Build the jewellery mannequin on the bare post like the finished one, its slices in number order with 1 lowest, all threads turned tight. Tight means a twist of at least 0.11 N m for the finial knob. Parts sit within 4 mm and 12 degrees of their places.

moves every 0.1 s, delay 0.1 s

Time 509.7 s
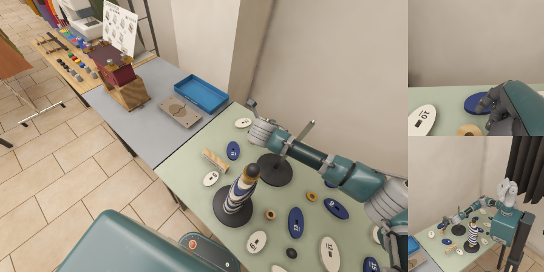C555 R558643358482588544593500537040t515509625i515584625m506544574r490541566l479539560e598586267 E525555

hold
R495486497500498500500
R490471494500494500500e509483500
R483457490500487499500
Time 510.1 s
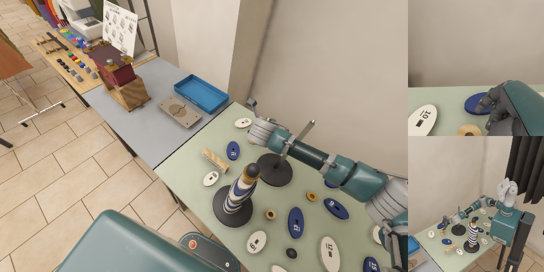C555 R557639357481588544592501539040t515509625i515584625m506544574r490541566l479539560e598585267 E525555

R478454488500480499500
R481453493500475500500
R489455501499472500500e519470487
R500460509499471500500e518466487
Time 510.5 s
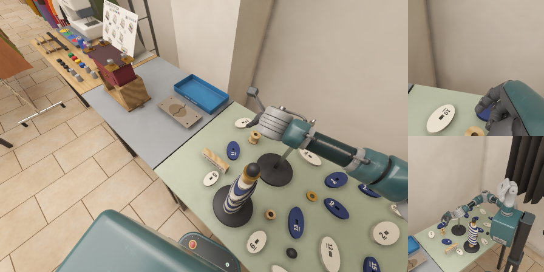C555 R549619354468588535574500567040t515509625i515584625m506544574r490541566l479539560e606572264 E525555

R507465514500470500500
R513474516500470500500
R517482515501471500500
R519492512501471501500
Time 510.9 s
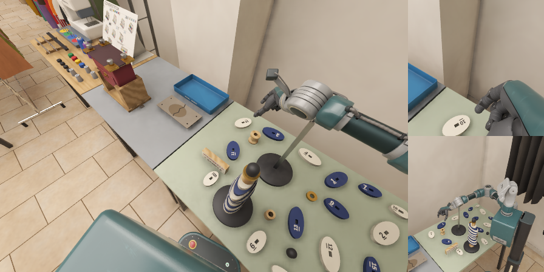C555 R553608360457588518540501592040t515509625i515584625m506544574r490541566l479539560e611562259 E525555

R520500508501472500500
R520507505501472500500
R519512501500472499500
R518516496500472499500
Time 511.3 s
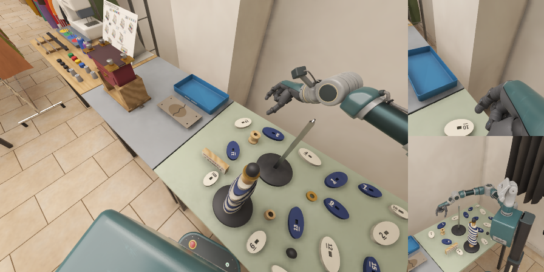C555 R561609362452588503507500600040t515509625i515584625m506544574r490541566l479539560e612561258 E525555

R517518492500471500500
R516521489500471500500
R515524488501471500500
R513526488501475500500
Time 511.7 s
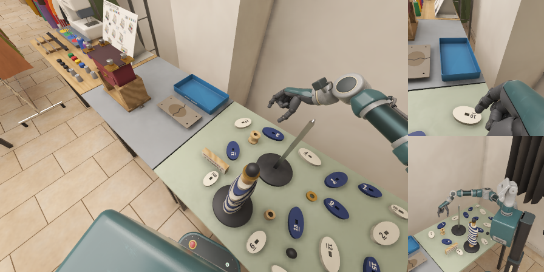C555 R568617358455588484468500595040t515509625i515584625m506544574r490541566l479539560e608570261 E525555

R510527489501479500500e485511517
R506525492500485499500
R503522494500491499500
R501514497
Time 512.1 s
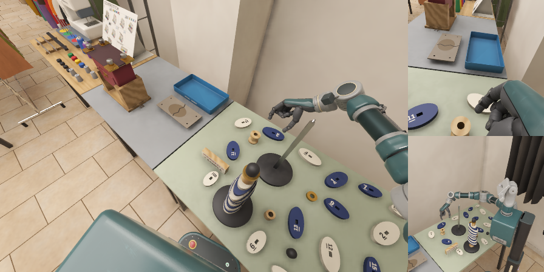C555 R573628354460588473444500583040t515509625i515584625m506544574r490541566l479539560e603575267 E525555

hold
hold
hold
hold
R494486499500503500500
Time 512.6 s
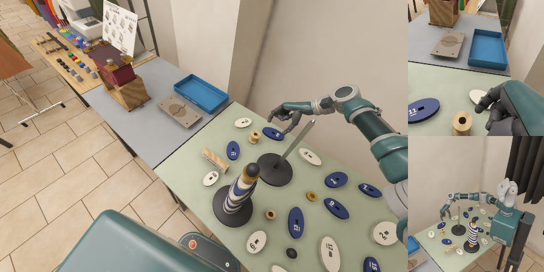C555 R573630353460588473443500582040t515509625i515584625m506544574r490541566l479539560e601577268 E525555

R488472500500507500500
R478461501501515500500
R469461500500522500500
R463465500500527500500e519476479
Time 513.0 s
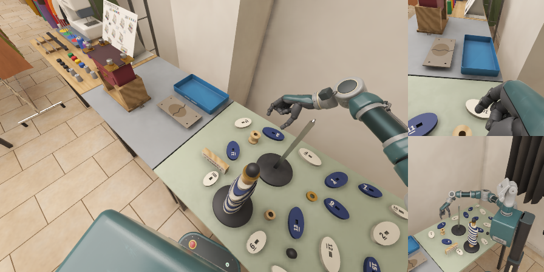C555 R567619354457588479455499589040t515509625i515584625m506544574r490541566l479539560e606574263 E525555

R462471500500528500500
R463478499500528501500
R466484498500527501500e504479498
R471492496499527501500e501492500
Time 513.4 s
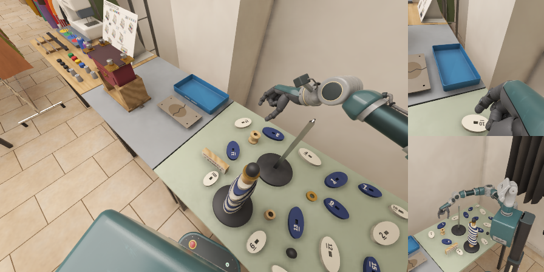C555 R553609355453588497492500600040t515509625i515584625m506544574r490541566l479539560e612563257 E525555

R475500495499528501500e498504503
R481512493500530501500
R486520492500530500500
R493528491500530500500
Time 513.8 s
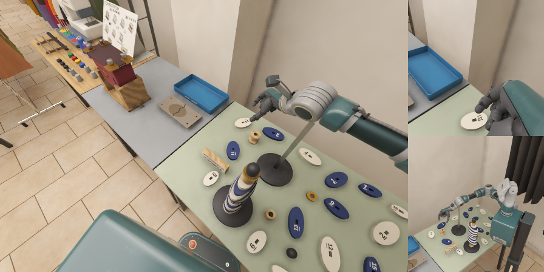C555 R544610353455588515531500595040t515509625i515584625m506544574r490541566l479539560e612563258 E525555

R498532493500530500500
R505535496501530500500
R511534500501529500500e485526510
R518532507500528500500e485520511
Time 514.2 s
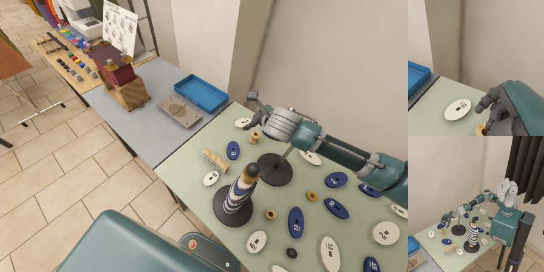C555 R546625352466588534571500571040t515509625i515584625m506544574r490541566l479539560e606577262 E525555

R523528513500527500500
R523527515499524500500
R521526515500520500500
R515523511500514499500
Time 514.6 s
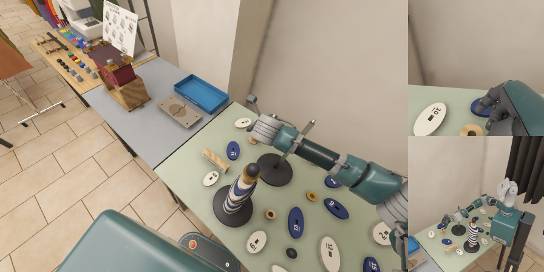C555 R555635357478588542589501546040t515509625i515584625m506544574r490541566l479539560e601583265 E525555

R508520506500507499500
R502512502
R500505500500501500500
Re500497502
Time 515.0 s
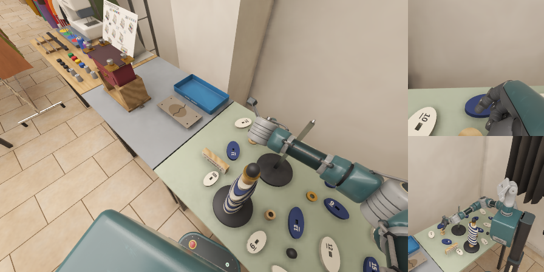C555 R559642359482588544593500537040t515509625i515584625m506544574r490541566l479539560e597588267 E525555

hold
hold
R499508501
R500517502
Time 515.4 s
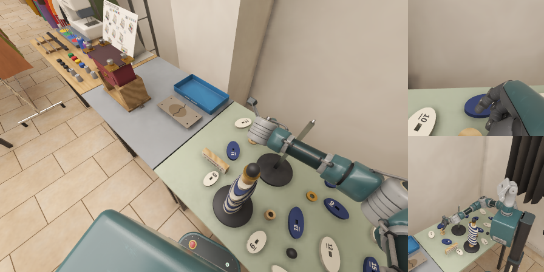C555 R559642360483588544593500537040t515509625i515584625m506544574r490541566l479539560e597587267 E525555

R500523501
R500522501t500502500i500497500
R499519500t500504500i500495500
R499514500i500495500e497504501
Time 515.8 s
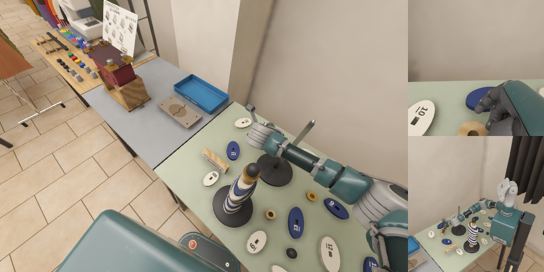C555 R559651360482588544593500537038t515510625i515583625m506544574r490541566l479539560e595591267 E525555

R499508499t500504500i500495500
Rt500503500i500495500
R499500499t500503500i500495500
Rt500504500i500495500
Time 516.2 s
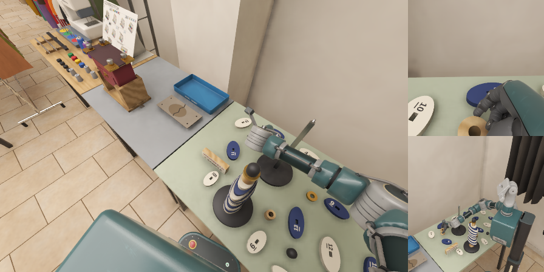C555 R559654360482588544593500537030t515515625i515576625m506544574r490541566l479539560e594592267 E525555

Rt500504500i500495500
Rt500505500i500495500
Rt500504499
Rt501512498i501489498m500500498r500500498l500500498
Rt501519496i502482495m500500497r500500497
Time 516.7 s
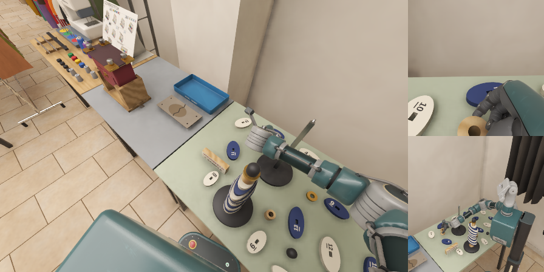C555 R559654360482588544593500537026t515517625i515573626m506544574r490541566l479539560e594592267 E525555

Rt501519496i502481495m500500497l501500497
Rt501519496i502482495m500500497r500500497
Rt501511497i501491497l501500498
Rt500499500i500502501m500500499r500500499l500500499
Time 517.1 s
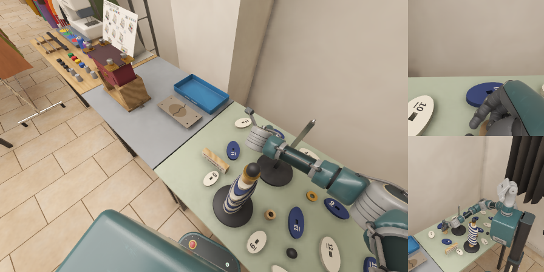C555 R559654360482588544593500537000t516536621i517554621m506544570r490540563l479539557e594592267 E525555

Rt499483504i498519505m500500502r500500502l500500502
Rt498472504i497530505
Rt499475503i498527503m500500502l500500503
Rm500500502r500500502
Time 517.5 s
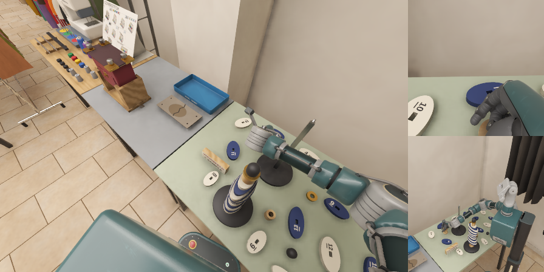C555 R559654360482588544593500537017t516525624i516569625m507544571r490540563l479539558e594592267 E525555

Rm500500503r500500502
hold
hold
R498490500
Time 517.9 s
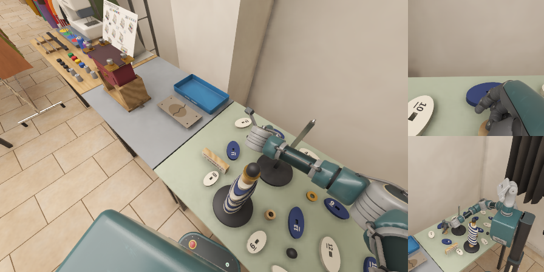C555 R559654360482588544593500537039t515510624i515584625m506544574r490540565l479539559e594592267 E525555

R498480500
R499476500
R499481499
R499489499
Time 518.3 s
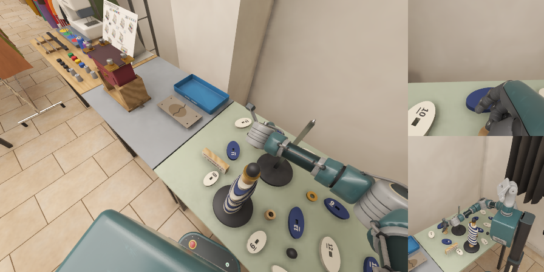C555 R559648360482588544593500537040t515509624i515584625m506544574r490540566l479539559e596590267 E525555

hold
hold
hold
R503503492
R508507485e509500488
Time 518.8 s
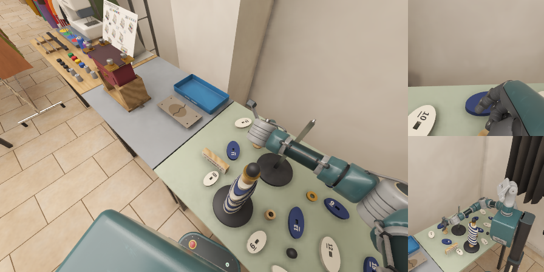C555 R559645360482588544593500537040t515509624i515584625m506544574r490540566l479539559e596589267 E525555

R510513481e510501486
R508515484t500504500i500497500
R504517490t500506500i500495500
R501515496t500506500i500495500
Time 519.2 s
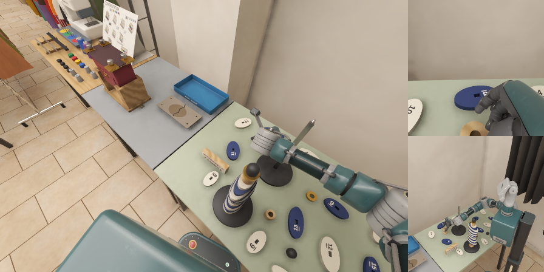C555 R563651354482588544593500537037t515511624i515583625m506544574r490540566l479539559e600591261 E525555

R499509499t500504500i500495500
R499503500t500503500i500495500
Rt500503500i500495500
R499501499t500504500i500495500
